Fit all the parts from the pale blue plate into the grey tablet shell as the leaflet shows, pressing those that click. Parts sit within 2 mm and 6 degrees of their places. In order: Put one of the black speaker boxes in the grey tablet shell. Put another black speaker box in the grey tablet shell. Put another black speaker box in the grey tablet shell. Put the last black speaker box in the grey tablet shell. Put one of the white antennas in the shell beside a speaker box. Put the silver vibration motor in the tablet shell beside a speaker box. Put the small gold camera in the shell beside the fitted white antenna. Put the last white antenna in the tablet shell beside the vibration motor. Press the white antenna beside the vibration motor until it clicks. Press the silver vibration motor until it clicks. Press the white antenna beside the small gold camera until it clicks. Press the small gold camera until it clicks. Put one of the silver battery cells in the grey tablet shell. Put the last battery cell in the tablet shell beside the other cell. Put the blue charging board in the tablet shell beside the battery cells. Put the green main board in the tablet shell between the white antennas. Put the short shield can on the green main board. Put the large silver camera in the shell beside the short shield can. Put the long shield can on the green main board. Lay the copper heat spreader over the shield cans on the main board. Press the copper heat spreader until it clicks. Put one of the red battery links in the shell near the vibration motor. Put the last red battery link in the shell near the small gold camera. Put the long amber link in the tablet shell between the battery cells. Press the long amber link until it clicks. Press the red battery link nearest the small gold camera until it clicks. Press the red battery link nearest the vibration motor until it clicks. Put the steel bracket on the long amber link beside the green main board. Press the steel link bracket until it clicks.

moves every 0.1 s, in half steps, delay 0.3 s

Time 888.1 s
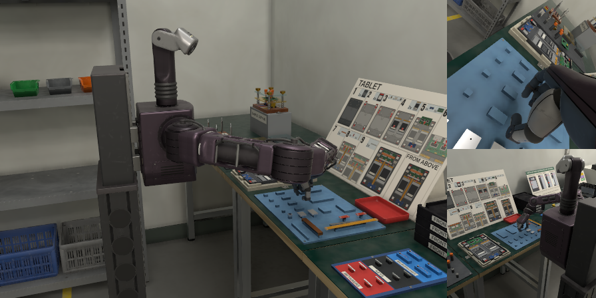C516 R556632564499600500468500595016t514519591i514559592m505537562r492534555l482533550e536576483

R497518487
hold
hold
hold
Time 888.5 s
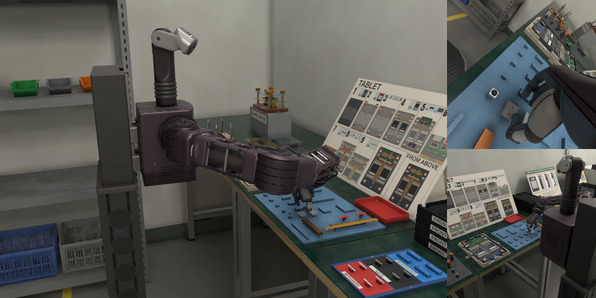C516 R554634548501600501468500595016t514519591i514559592m505537562r492534555l482533550e528578473

hold
R501506503
R501512503
R500514504
R499512502
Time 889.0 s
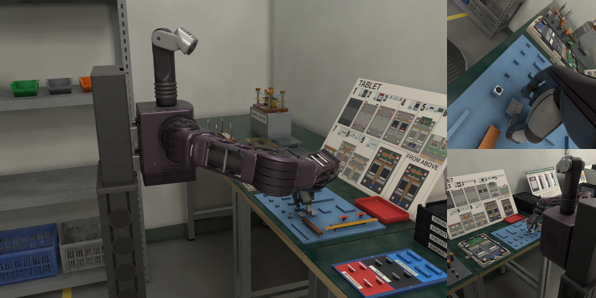C516 R554635547501600501468500595016t514519591i514559592m505537562r492534555l482533550e527578473

hold
hold
hold
Rt501505500i500495500
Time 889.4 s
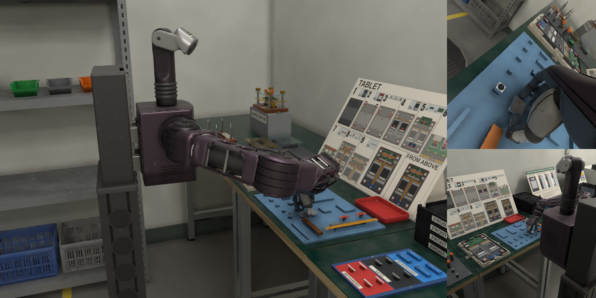C516 R555637547501600500468500595016t514519591i514559592m505537562r492534555l482533550e528579473

hold
Ri501495500
Rt500502500i501495500
R499500502t500499499i501498499
Rt500500498m500500498r500500498l500500498
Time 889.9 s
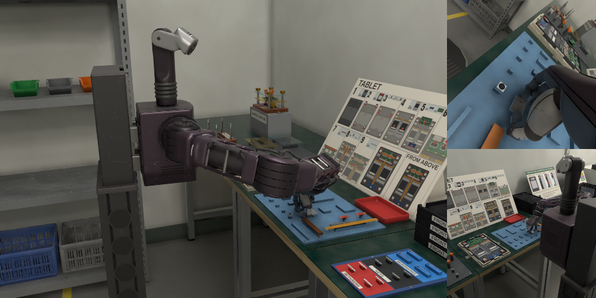C516 R555638547501600500468500595011t514522591i514556592m505537562r492534555l482533550e528579473

R499500502t500502499i500497499
R499490502t500503499m500500497r500500498
R498480504r500501498l500500499
R499470515e506484505
